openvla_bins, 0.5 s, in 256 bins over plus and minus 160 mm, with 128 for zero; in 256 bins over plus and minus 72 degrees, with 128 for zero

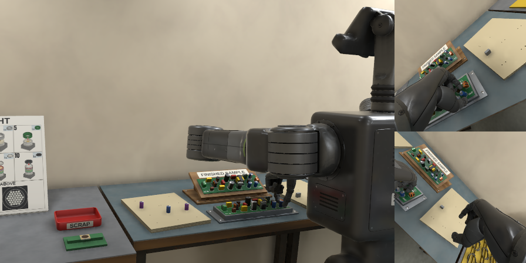R 454 113 1436, -6 98 19, -60 -18 78, 24, tips 15 19 124, 15 74 125, 6 43 74, -10 40 66, -21 39 59. L 268 221 1365, -7 97 21, 41 22 -89, 11, tips 15 -28 124, 15 -66 125, 6 -43 70, -10 -41 62, -22 -40 56. Camera 1301, 6 -98 -19

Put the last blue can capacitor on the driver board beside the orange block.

128 128 128 128 128 128 65 128 128 128 128 128 128 128 128 128 128 128 128 128 128 128 129 105 123 128 128 128 28 128 128 128 128 129 128 128 128 129 128 128 131 128 128 129
